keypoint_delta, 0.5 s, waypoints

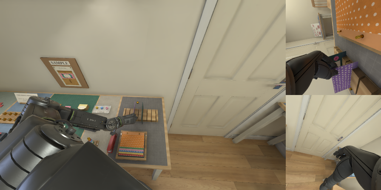R 527 196 -1, 0 100 0, 54 0 84, 81, tips 13 -10 103, 18 89 104, 3 90 105, -11 90 102, -24 88 86. L -71 657 419, 12 58 81, -99 1 14, 0, tips 13 -37 104, 20 -44 106, 5 -45 105, -8 -34 54, -17 -33 48. Base. Head 33 46. Camera 738, 0 72 69, 100 0 0

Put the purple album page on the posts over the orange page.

R500500499500500501500500501 L501454467t508460470i493525486m498521486r500500497l500500497 B500500500
